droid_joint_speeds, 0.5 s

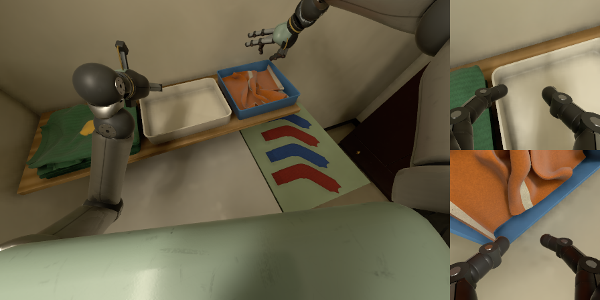R joints 112 32 -122 58 -45 28 58, 804 -268 1287, 46 31 -83, 20 88 44, 36, tips 0 -27 145, 23 102 129, 0 26 147, -23 102 129. L joints 27 19 -21 134 23 -103 85, 594 202 1325, 81 2 -59, -9 -98 -15, 40, tips 0 29 145, 23 -103 129, 0 -28 146, -23 -103 129. Torso joints 942. Base. Head -6 59. Camera 124 -8 1653, 51 -6 -86, -11 -99 0

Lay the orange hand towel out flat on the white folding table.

[-0.12, -0.08, -0.11, -0.18, 0.27, 0.02, -0.39, 0.71, 0.000, 0.000, 0.000, 0.000, 0.000, 0.000, 0.000, 0.000, 0.000, 0.000, 0.000, 0.000, 0.00, 0.00, 0.00, 0.00, 0.00, 0.00, 0.00, 0.68, 0.000, 0.000, 0.000, 0.000, 0.000, 0.000, 0.000, 0.000, 0.000, 0.000, 0.000, 0.000, 0.000, 0.000, 0.000, 0.000, 0.00, 0.00]
